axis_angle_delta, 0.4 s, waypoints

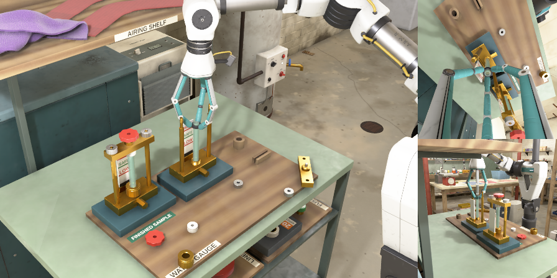R 577 110 193, 1 3 -100, -50 87 2, 19, tips 0 -16 199, 15 8 199, -14 8 199. Base. Camera -220 871 889, 58 -59 -56, -70 -71 2

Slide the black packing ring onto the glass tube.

position: 0.0 0.0 -6.4; gripper: 0.5; thumb: 0.0 0.9 -0.3; index: -1.2 -0.7 -0.5; middle: 1.3 -0.8 -0.5
